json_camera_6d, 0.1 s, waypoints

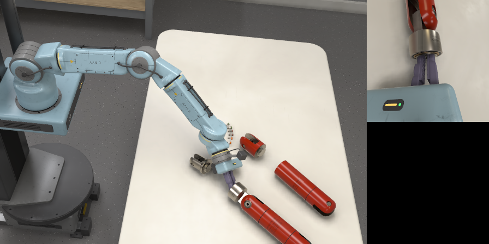R 162 215 1553, 33 93 -15, -61 9 -79, 6. Base. Camera 1317, 6 -67 -74
{"arm": {"position": [0.162, 0.215, 1.553], "rotation": [0.722, -0.352, -0.595, -0.608, 0.088, -0.789], "gripper": 0.006}, "base": [0.000, 0.000, 0.000]}

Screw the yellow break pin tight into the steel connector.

{"arm": {"position": [0.162, 0.215, 1.551], "rotation": [0.728, -0.352, -0.588, -0.605, 0.074, -0.793], "gripper": 0.010}, "base": [0.000, 0.000, 0.000]}
